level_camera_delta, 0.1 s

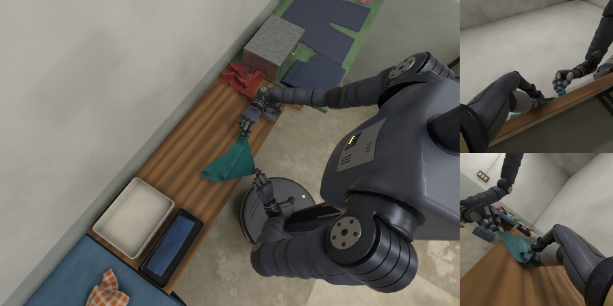R 123 833 428, -36 67 -65, -32 -74 -59, 0, tips 13 42 125, 25 46 124, 6 51 127, -10 43 56, -22 42 51. L 176 870 267, -50 17 85, 9 99 -14, 0, tips 15 -44 124, 25 -49 125, 6 -51 126, -10 -43 56, -22 -42 51. Base. Camera 876, 6 92 38, 100 -7 0

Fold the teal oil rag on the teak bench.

R501500500500500500500t504524490i495491496m499486492r500500500l501500500 L501501499500500500500t500490497i498505498m499507496r500500500l500500500
